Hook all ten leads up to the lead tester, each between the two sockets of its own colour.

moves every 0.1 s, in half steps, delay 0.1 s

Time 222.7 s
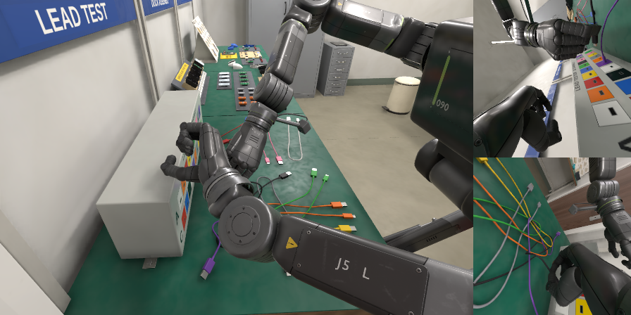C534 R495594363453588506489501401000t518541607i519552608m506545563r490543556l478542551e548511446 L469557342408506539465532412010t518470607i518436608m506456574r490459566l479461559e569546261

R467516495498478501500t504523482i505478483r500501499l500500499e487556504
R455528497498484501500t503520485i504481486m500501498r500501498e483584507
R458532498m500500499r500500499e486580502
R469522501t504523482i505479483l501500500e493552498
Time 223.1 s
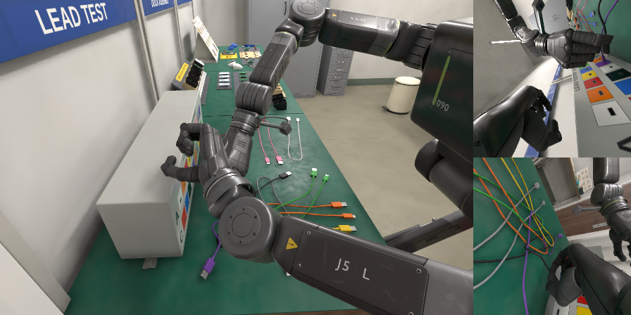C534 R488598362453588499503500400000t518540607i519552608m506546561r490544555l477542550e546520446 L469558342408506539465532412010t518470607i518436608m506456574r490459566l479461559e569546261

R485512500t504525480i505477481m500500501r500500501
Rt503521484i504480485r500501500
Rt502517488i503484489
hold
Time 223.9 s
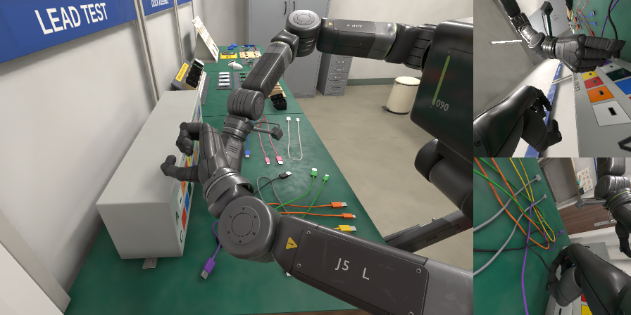C534 R485601362452588498503500400000t518540608i519552608m506546562r490543555l478542550e545526446 L469557342408506539465532412010t518470607i518436608m506456574r490459566l479461559e569546261

hold
R485498500
R468500499
R464502498
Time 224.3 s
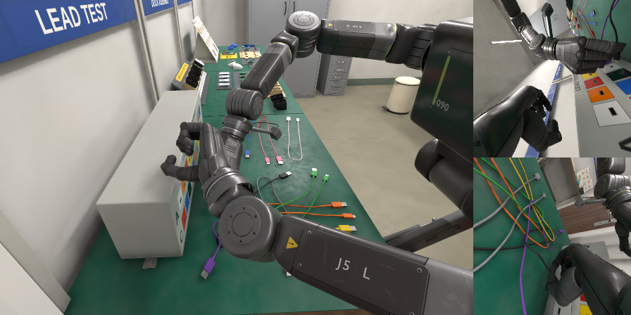C534 R483601362452588498503500400000t518540608i519552608m506546562r490543555l478542551e545527446 L469557342408506539465532412010t518470607i518436608m506456574r490459566l479461559e569546261

R471500500
R482498501
R490498501
R494496500
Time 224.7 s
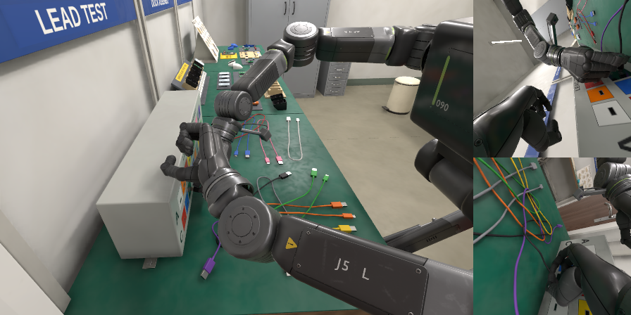C534 R477601362453588498504500400000t518540608i519552608m506546562r490543555l478542551e544533443 L469557342408506539465532412010t518470607i518436608m506456574r490459566l479461559e569546261

R494496502
Rt503520485i504482486
Rt503523483i504479484
Rt504526480i505477481
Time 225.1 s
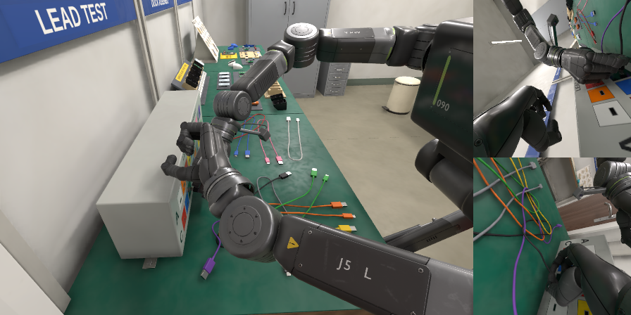C534 R477601361453588498504500400000t518540607i519552608m506546562r490543555l478542551e544534442 L469557342408506539465532412010t518470607i518436608m506456574r490459566l479461559e569546261

Rt505528477i506475478
Rt506530474i507473475
Rt506531472i507473473
hold
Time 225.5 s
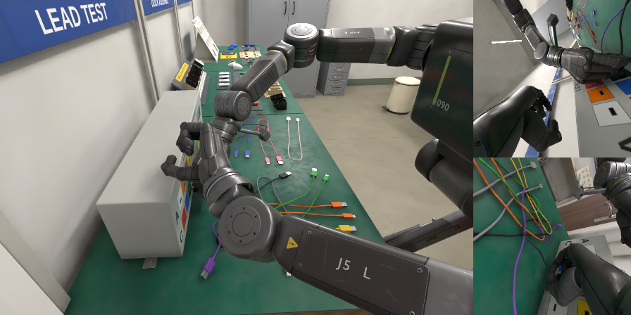C534 R477601361453588498504500400000t518541607i519552608m506546562r490543555l478542551e544534442 L469557342408506539465532412010t518470607i518436608m506456574r490459566l479461559e569546261

hold
hold
hold
hold
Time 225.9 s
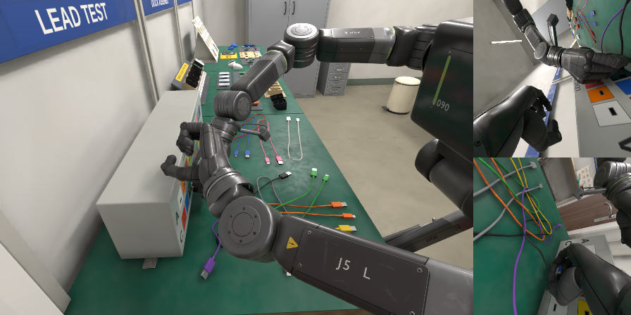C534 R477601361453588498504500400000t518542607i519553608m506546562r490543555l478542551e544534442 L469557342408506539465532412010t518470607i518436608m506456574r490459566l479461559e569546261

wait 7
R503496503
R509496503
R508496500
R506496494t506528474i507472475
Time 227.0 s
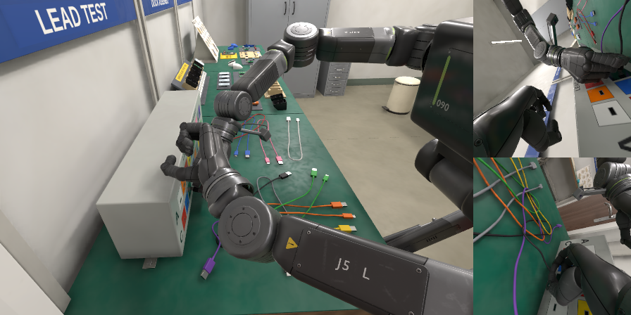C534 R477601361452588498503500400000t518542607i519553608m506546562r490543555l478542551e544533443 L469558342408506539465532412010t518470607i518436608m506456574r490459566l479461559e569546261

R503492491t505525478i506475479m500500499r500501499l500500499
R502492491t504522482i505478483m500500498r500501498l500501498
Rt503518486i504481487
R498496499t502516488i503484489r499500500l501500500
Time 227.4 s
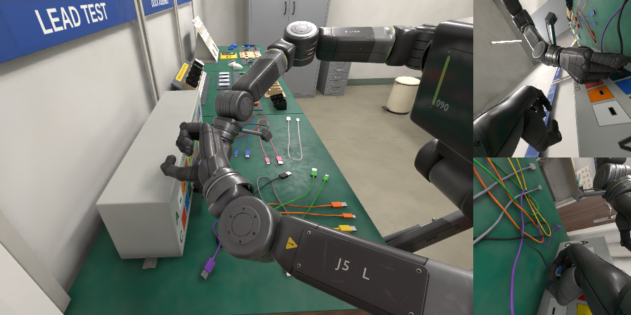C534 R478600360452588498503500400000t518541607i519553608m506546561r490544554l477543550e544533442 L469557342408506539465532412010t518470607i518436608m506456574r490459566l479461559e569546261

R496498501m500500501l501499501
R496498501m500500502r500500501
R496498501
Rt503519485i504481486r500500501l500500501
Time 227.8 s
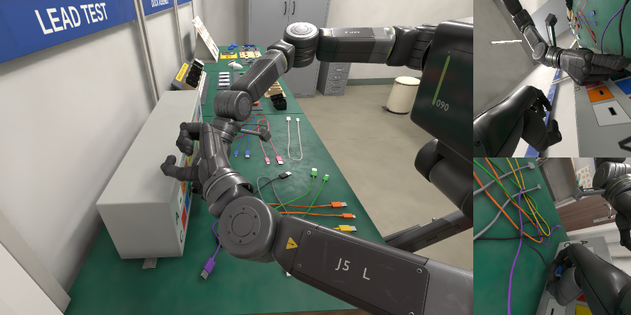C534 R477600359453588498503500400000t518541608i519553608m506546561r490544555l478542550e544533441 L469557342408506539465532412010t518470607i518436608m506456574r490459566l479461559e569546261

Rt504522482i505479483
Rt504525480i505476481
Rt505527477i506475478
Rt506529474i507473475
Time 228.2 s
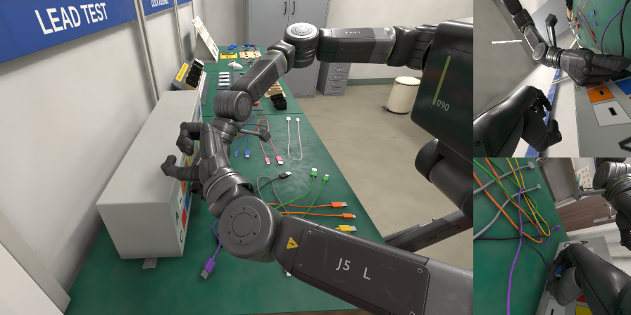C534 R477600359453588498504500400000t518541607i519552608m506546562r490544556l477542551e544534441 L469557342408506539465532412010t518470607i518436608m506456574r490459566l479461559e569546261

Rt506530472i507472473
R499496504501500502500
R498494509
R499494511499500504500e499492502
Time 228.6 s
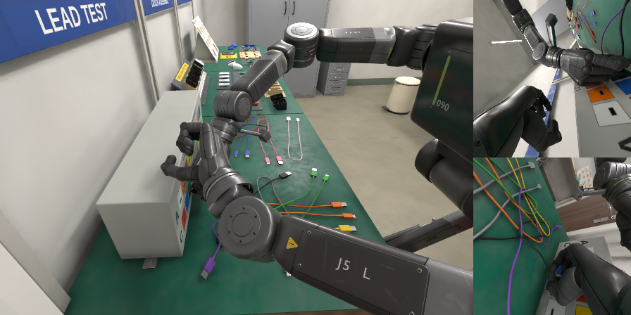C534 R477600359452588498504500400000t518541607i519553608m506546562r490544556l477542551e544533441 L469557342408506539465532412010t518470607i518436608m506456574r490459566l479461559e569546261

R499494511500500506500
R498494509
R498494509499500504500
R498494509
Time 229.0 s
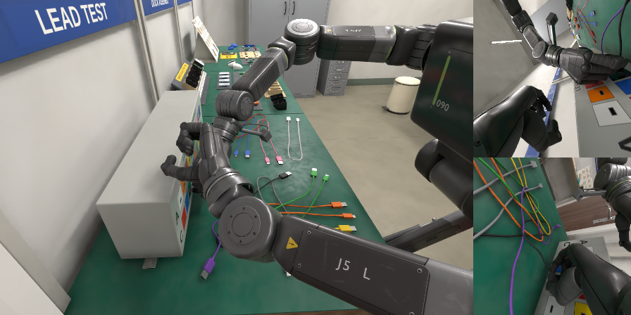C534 R477600360450587498504500400000t518542607i519553608m506546562r490544556l477542551e544531442 L469557342408506539465532412010t518470607i518436608m506456574r490459566l479461559e569546261

hold
hold
hold
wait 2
R495496504500502508500
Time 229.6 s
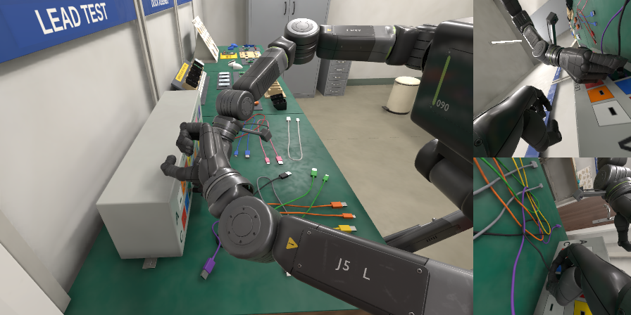C534 R477600361449586498504500400000t518542607i519553608m506546562r490544556l477542551e544531443 L469557342408506539465532412010t518470607i518436608m506456574r490459566l479461559e569546261

R493496504495500512500
R492494502476500509500
R492494507453500504500
R488496510441502499500
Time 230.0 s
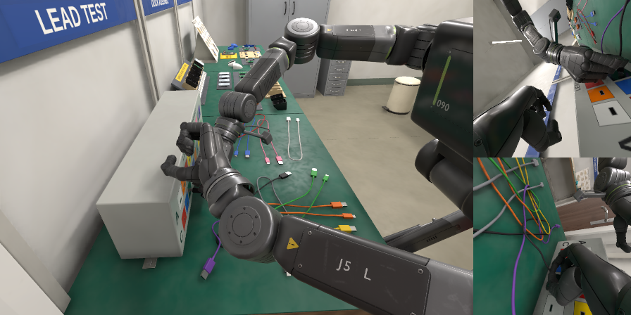C534 R476600360445583493505495400000t518542607i519553608m506546562r490544556l477542551e545533445 L469557341408506539465532412010t518470607i518436608m506456574r490459566l479461559e569546261

R486496515439502500500
R483496513442502501500
R481498514448504501500
R483498512467504502500
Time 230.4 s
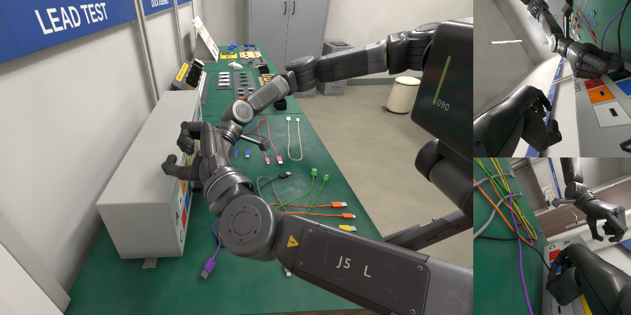C534 R476599360447576462504457410000t518542607i519553608m506546562r490544556l477542551e552561454 L469557342408506539465532412010t518470607i518436608m506456574r490459566l479461559e569546261

R482498510484504501500i507471474
hold
Ri507471475
hold
